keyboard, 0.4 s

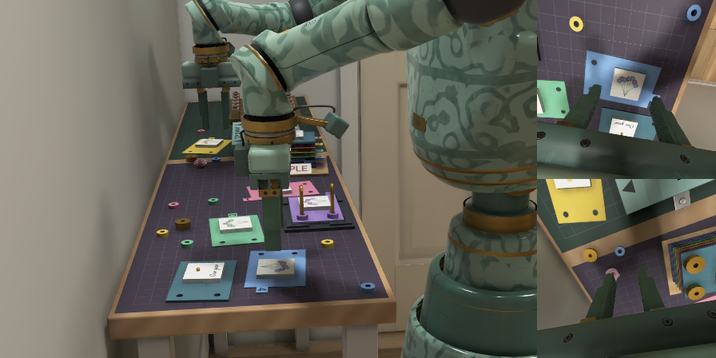R -118 322 1413, 1 100 -2, 100 -1 -9, 30. L -9 346 885, 0 100 1, -5 1 -100, 66. Base. Camera 406, -1 30 95, 100 5 0

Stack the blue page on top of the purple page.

R> a4 f21 w10
